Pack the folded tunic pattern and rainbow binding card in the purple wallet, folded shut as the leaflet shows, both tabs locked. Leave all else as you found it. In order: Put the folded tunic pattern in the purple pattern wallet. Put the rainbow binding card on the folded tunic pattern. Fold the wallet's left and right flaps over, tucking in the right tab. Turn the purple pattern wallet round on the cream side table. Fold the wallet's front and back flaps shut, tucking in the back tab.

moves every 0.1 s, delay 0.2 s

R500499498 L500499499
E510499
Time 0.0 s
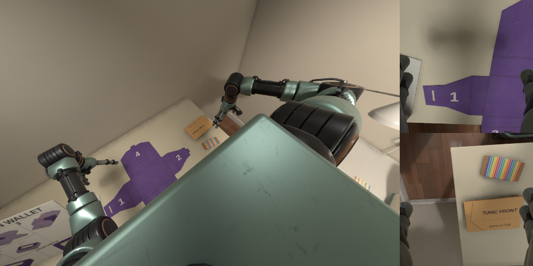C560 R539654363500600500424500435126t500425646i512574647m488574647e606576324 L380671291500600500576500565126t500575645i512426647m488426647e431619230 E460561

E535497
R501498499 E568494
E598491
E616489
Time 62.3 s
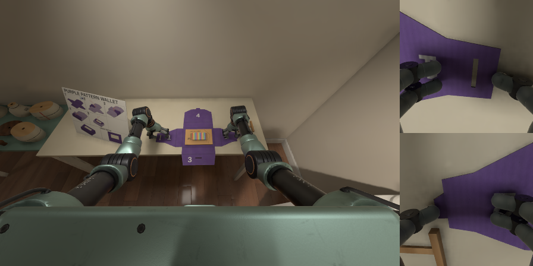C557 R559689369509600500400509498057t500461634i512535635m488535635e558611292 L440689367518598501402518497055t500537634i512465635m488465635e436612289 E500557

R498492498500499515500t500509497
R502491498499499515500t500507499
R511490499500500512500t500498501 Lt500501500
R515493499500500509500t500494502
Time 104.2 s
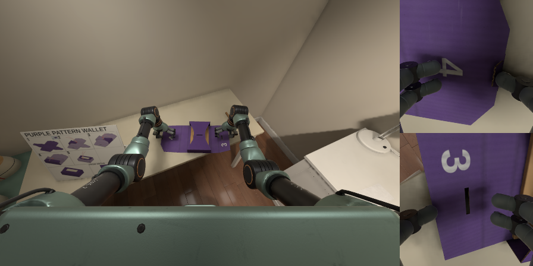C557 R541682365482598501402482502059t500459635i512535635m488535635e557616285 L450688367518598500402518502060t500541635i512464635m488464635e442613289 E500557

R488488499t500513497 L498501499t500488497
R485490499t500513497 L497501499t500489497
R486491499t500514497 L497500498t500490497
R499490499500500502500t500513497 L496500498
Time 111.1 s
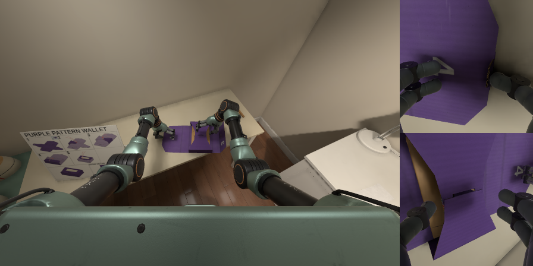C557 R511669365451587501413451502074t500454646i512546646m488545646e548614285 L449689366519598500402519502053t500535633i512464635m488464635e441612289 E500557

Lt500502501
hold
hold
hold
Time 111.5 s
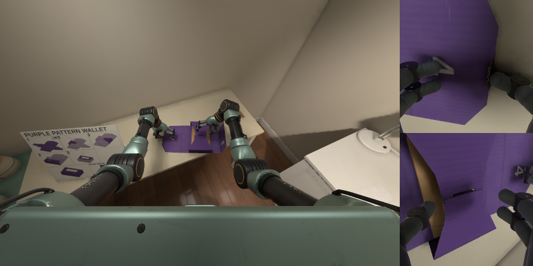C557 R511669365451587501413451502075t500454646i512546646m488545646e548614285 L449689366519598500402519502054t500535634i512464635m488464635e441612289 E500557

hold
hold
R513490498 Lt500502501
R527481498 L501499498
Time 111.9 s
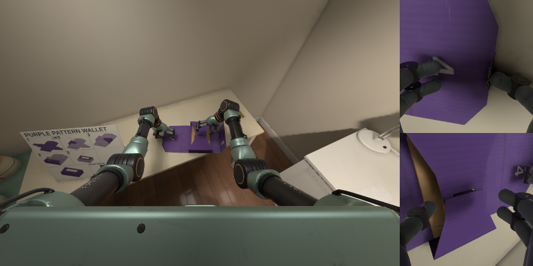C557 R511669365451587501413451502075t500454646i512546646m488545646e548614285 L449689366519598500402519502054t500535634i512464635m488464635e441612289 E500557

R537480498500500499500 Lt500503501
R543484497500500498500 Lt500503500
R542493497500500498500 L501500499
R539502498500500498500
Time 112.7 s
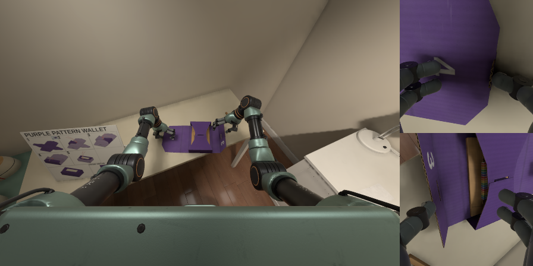C557 R536664365454589502411454502075t500454646i512546646m488545646e564617284 L449689366519598500402519502056t500537634i512464635m488464635e441612289 E500557

R487514499500500500500 L501499499t500500501
R486503499
R487500500500500501500 L502499499
R489502499 Lt500499501
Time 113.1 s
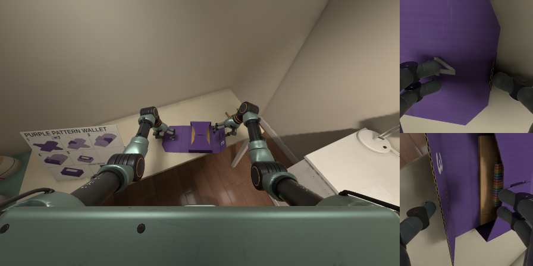C557 R535673364454589501411454502075t500454646i512546646m488545646e563617284 L450689366519598500402519502056t500537633i512464635m488464635e442612289 E500557

R490506500500500502500 L503500499
R492510500500500503500 L503500499
R494514499500500504500 L504500498
R496514499501500505500 L504500498
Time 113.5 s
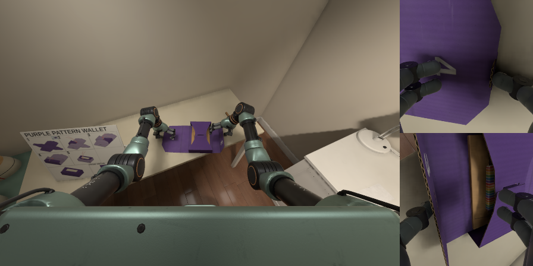C557 R530674365453588501412453502075t500453646i512546646m488545646e560617285 L450689367519598500402519502056t500537634i512464635m488464635e442612289 E500557

R497506499 L504500498t500498501
R496498499500500501500
R495494499500500499500
R493492499500500498500t500502499 Lt500497500
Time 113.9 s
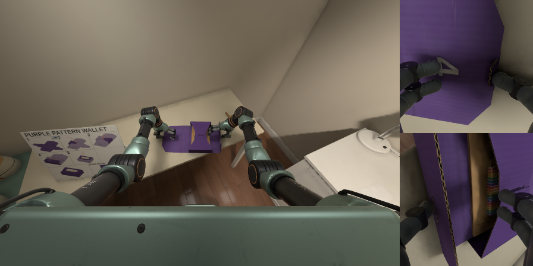C557 R529679365448586501414448502076t500452646i512546646m488545646e561616285 L451688366518598500402518502057t500538634i512464635m488464635e442613289 E500557

R492491499500500497500
R492491499500500496500t500504500 Lt500496500
R490491499500500496500t500505500 L501501499
R489491499500500496500
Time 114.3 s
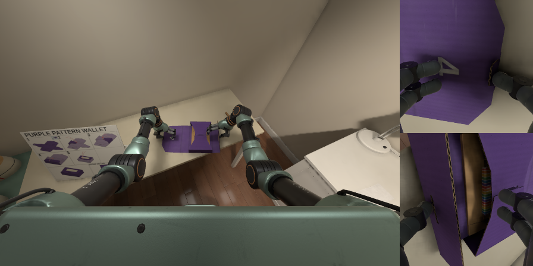C557 R527677365451587501413451502078t500450645i512546646m488545646e559616285 L451688367518598500402518502057t500538635i512464635m488464635e442613289 E500557

R487490499500500495500t500507500 L501501498
R486491499500500496500 L501501498
R490494499500500498500t500508501
Rt500506501
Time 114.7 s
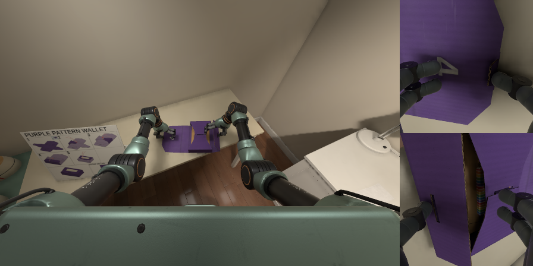C557 R523673365458591501410457502079t500450645i512546646m488545646e554616285 L450688367518598500402518502056t500537635i512464635m488464635e442613289 E500557

L502500499t500498501
hold
R502499499500500499500t500502500 Lt500499501
R515500499499500493500 L501501498
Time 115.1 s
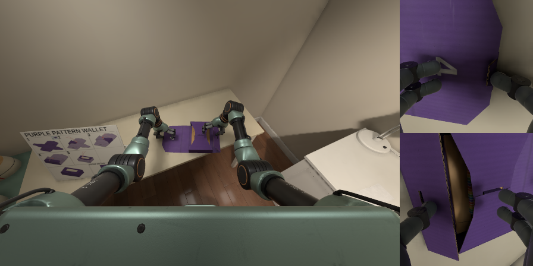C557 R521672365459591501409459502073t500455646i512546646m488545646e552615284 L450688367518598500402518502055t500536635i512464635m488464635e442613289 E500557

R531500499499500487500t500501500 L500501498
R541502498500500484500 L499501499
R544505498500500482500t500499500 L499500499
R543506498499500483500t500497500 L499500499t500501501
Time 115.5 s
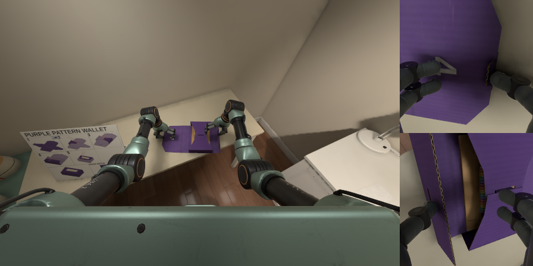C557 R527672365468595501405468502072t500457646i512546646m488545646e552615285 L450688367519598500402519502054t500535635i512464635m488464635e442613289 E500557

R540505498499500485500 L498500499
R531505498500500489500 Lt500503501
R522504498500500493500 Lt500503501
R516505499500500496500t500499500 L500500498t500504500
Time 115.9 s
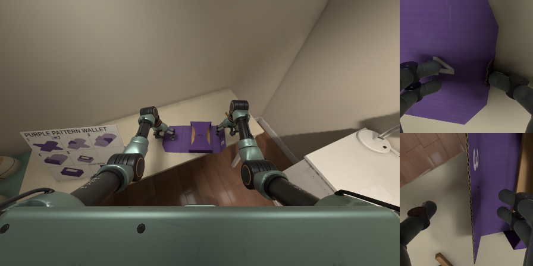C557 R546675364492600500400492502074t500455646i512546646m488545646e555616285 L450689367519598500402519502052t500534635i512464635m488464635e441612289 E500557

R515507499500500497500 Lt500504500
R513509499 Lt500504500
R511510499 L500500499
R508510498
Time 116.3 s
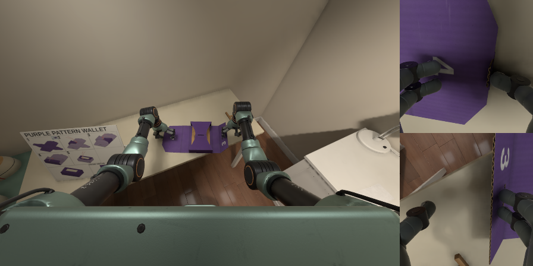C557 R554678364499600500400499502075t500454646i512546646m488546647e558616284 L450689366519598500402519502054t500535634i512464635m488464635e441613289 E500557

R506509498
R500500499500500504500
R492490499500500508500 Lt500503501
R487487500501500512500 L500500499
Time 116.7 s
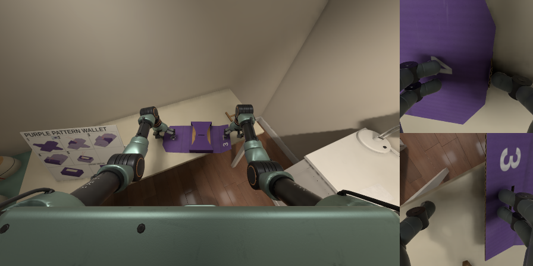C557 R558682364500600500400500502075t500453646i512546646m488546647e560617284 L450689366519598500402519502055t500536634i512464635m488464635e441612289 E500557

R483489499501500515500
R477489500501500517500 L500500499
R469490501500500518500 L501500499
R463500501500500519500 Lt500502501
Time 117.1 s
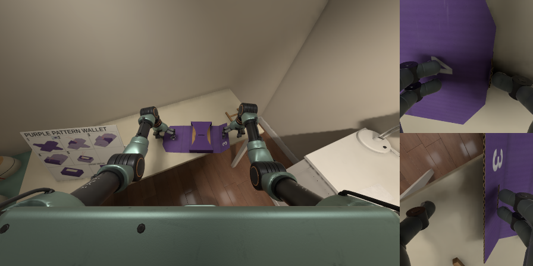C557 R553678364483599501401483502075t500453646i512546647m488546647e563617284 L450689367519598500402519502055t500537634i512464635m488464635e442612289 E500557

R462510500501500519500
R476511499501500512500 Lt500501501
R491504499
L500500498t500501501
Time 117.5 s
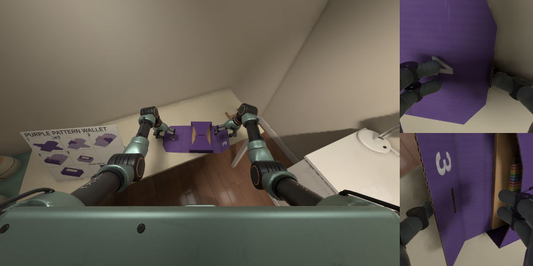C557 R538678365458591501409458502075t500453646i512546647m488546647e563617285 L450689367519598500402519502056t500537634i512464635m488464635e442612289 E500557

hold
hold
R498502499500500502500 L502500499
R495505499500500504500 L503500499
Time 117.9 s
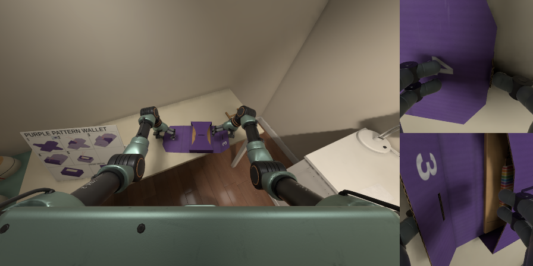C557 R535679364455589501411455502075t500453646i512546647m488546647e563617284 L450689366519598500402519502056t500537634i512464635m488464635e442613289 E500557

R493505500500500505500 L504500498t500500501
R492502500500500504500
R492500499500500503500 L503501498t500499501
R493499499 L503501499
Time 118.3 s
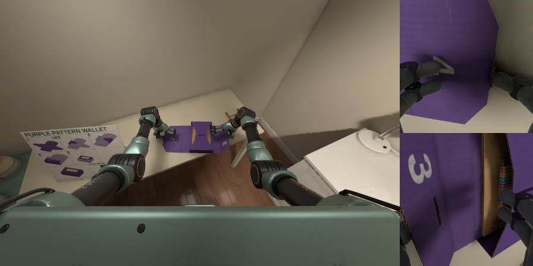C557 R533681365450587501413450502075t500453646i512546647m488546647e563616285 L451688367519598500402519502057t500538634i512464635m488464635e442613289 E500557

R496500499500500501500 Lt500498501
L503501498
R499500499
Rt500502500
